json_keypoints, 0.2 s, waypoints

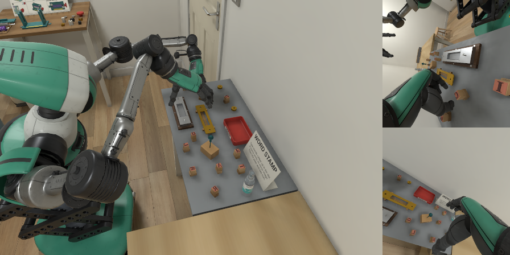R 568 -21 276, 0 0 -100, 100 0 0, 96, tips 15 -12 123, 21 106 124, 4 106 125, -13 107 122, -28 104 102. L 653 317 64, 44 -22 -87, 43 90 0, 19, tips 15 -23 124, 15 -71 126, 6 -43 74, -10 -40 66, -22 -39 60. Camera 520 -605 765, 6 69 -72, 99 -10 -1
{"right": {"points": [568.2, -21.0, 395.7, 510.1, -21.0, 275.7, 626.1, -21.0, 275.7], "thumb": [14.9, -12.0, 123.1], "index": [21.1, 105.6, 124.2], "middle": [3.9, 106.3, 125.3], "ring": [-12.6, 106.7, 121.6], "little": [-28.2, 104.3, 102.2]}, "left": {"points": [600.0, 342.7, 168.7, 661.7, 334.5, 64.2, 644.7, 299.3, 64.3], "thumb": [14.8, -23.2, 124.4], "index": [14.7, -71.5, 125.9], "middle": [6.4, -43.1, 73.8], "ring": [-10.1, -39.9, 66.0], "little": [-21.6, -39.3, 59.6]}}

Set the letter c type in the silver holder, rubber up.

{"right": {"points": [568.0, -21.0, 395.8, 510.0, -21.0, 275.7, 626.0, -21.0, 275.8]}, "left": {"points": [601.0, 346.1, 160.9, 662.7, 336.5, 56.6, 645.4, 301.4, 57.0], "thumb": [14.6, -23.3, 124.4], "index": [14.6, -71.6, 125.8], "middle": [5.7, -43.7, 73.5], "ring": [-10.2, -40.0, 65.4], "little": [-21.4, -39.4, 59.6]}}
